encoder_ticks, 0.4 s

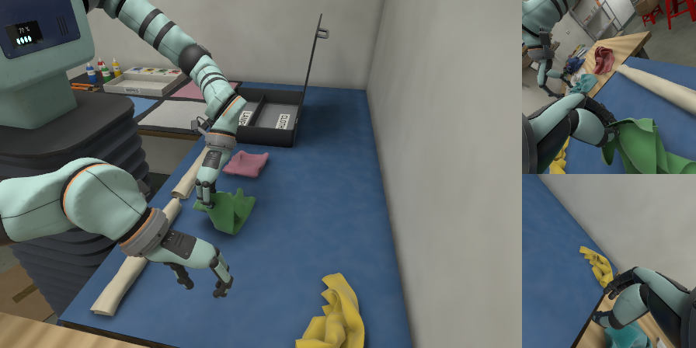R joints 30 56 -40 101 53 -64 59, 509 -284 130, 5 1 -100, 99 11 5, 32, tips 12 17 104, 18 62 105, 3 62 105. L joints 49 17 -56 77 89 -70 -19, 424 -60 92, -1 0 -100, 1 100 0, 0, tips 14 -35 103, 18 -46 104, 4 -48 104. Torso joints 356. Base. Camera 662 -528 527, -21 79 -58, 97 25 0
2384,2685,1598,3196,2648,1321,2716,32,12,17,104,18,62,105,3,62,105,2604,2238,1415,2919,3063,1251,1830,0,14,-35,103,18,-46,104,4,-48,104,356,0,0,2048

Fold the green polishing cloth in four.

2390,2679,1600,3185,2643,1321,2719,32,13,17,104,18,62,105,3,62,105,2608,2179,1405,2843,3035,1286,1800,0,14,-41,100,18,-41,102,4,-46,103,356,0,0,2048
